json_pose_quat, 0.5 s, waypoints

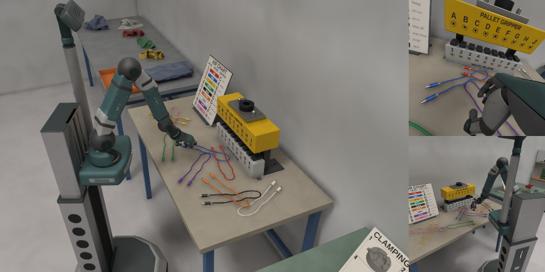R 407 261 925, -14 36 -92, 99 4 -13, 19, tips 17 23 106, 17 71 107, 6 44 74. Base. Camera 516 -1315 2060, 0 83 -56, 100 0 -1
{"arm": {"position": [0.407, 0.261, 0.925], "rotation": [0.179, -0.690, -0.697, -0.082], "gripper": 0.019, "thumb": [0.017, 0.023, 0.106], "index": [0.017, 0.071, 0.107], "middle": [0.006, 0.044, 0.074]}, "base": [0.000, 0.000, 0.000]}

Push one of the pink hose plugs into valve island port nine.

{"arm": {"position": [0.356, 0.443, 0.890], "rotation": [0.248, -0.623, -0.739, -0.067], "index": [0.016, 0.071, 0.107]}, "base": [0.000, 0.000, 0.001]}
